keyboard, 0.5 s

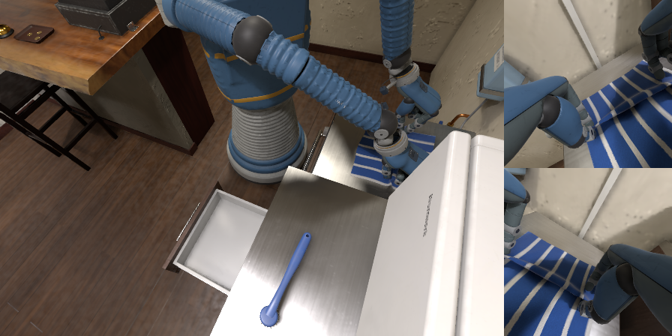R 440 839 413, 0 100 4, 89 1 -45, 14, tips 27 46 197, 28 102 199, 11 70 118, -19 65 105. L 540 839 633, -1 100 -4, -90 1 44, 0, tips 27 -59 198, 31 -84 200, 11 -72 101, -19 -69 90. Camera 1109, -10 86 50, 99 11 0

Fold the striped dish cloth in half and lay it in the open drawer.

R> x10 thumb 1 6 -1 index 1 -6 -1 middle 0 0 -7 ring 0 1 -7
